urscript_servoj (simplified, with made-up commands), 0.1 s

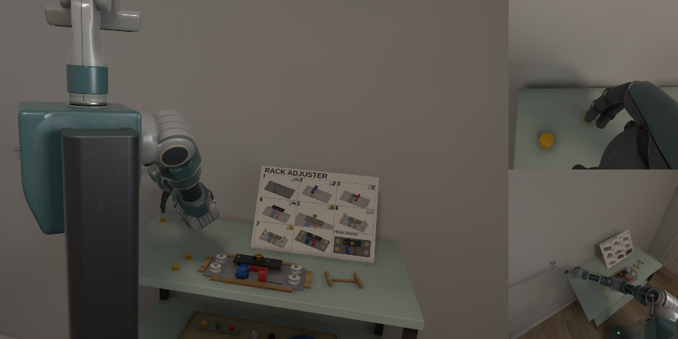R joints 34 27 -16 72 -2 -74 83, 680 -372 932, 32 10 -94, 35 -94 2, 51, tips 15 14 124, 24 80 125, 6 80 125, -10 40 66, -21 39 59. Torso joints 814. Base. Camera -828 109 1478, 85 -47 -23, -47 -88 7
servoj([0.5915, 0.4662, -0.2761, 1.2486, -0.0374, -1.2832, 1.4548])
rq_move(120)
set_thumb([0.015, 0.014, 0.124])
set_index([0.024, 0.080, 0.125])
set_middle([0.006, 0.080, 0.125])
set_ring([-0.010, 0.040, 0.066])
set_little([-0.021, 0.039, 0.059])
set_torso([0.814])
set_base([0.000, 0.000, 0.0000])

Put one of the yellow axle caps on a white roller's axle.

servoj([0.7402, 0.3939, -0.3341, 0.9897, -0.0742, -1.2185, 1.4090])
set_thumb([0.015, 0.013, 0.124])
set_little([-0.022, 0.039, 0.059])
set_base([0.000, 0.000, -0.0001])
